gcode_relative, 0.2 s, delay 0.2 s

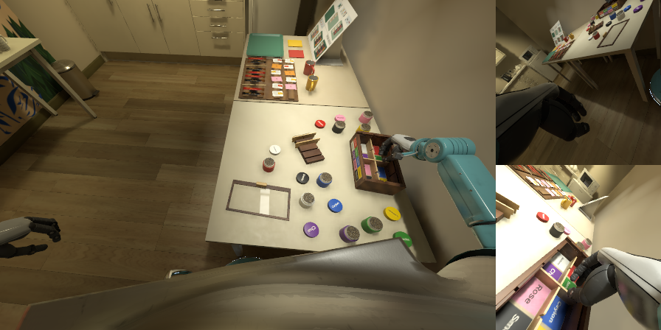R 434 -588 75, 6 -3 -100, 93 -36 7, 12, tips 15 33 124, 24 60 125, 6 61 125. L 285 480 141, 0 0 -100, -76 64 0, 12, tips 15 -33 124, 24 -60 125, 6 -61 125. Base. Head -9 57. Camera 129 -11 620, 53 -8 -84, -16 -99 0

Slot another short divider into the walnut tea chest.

T1 G91 G1 X26.5 Y38.3 Z0.5 A0.4 B0.1 C4.8 S12.7
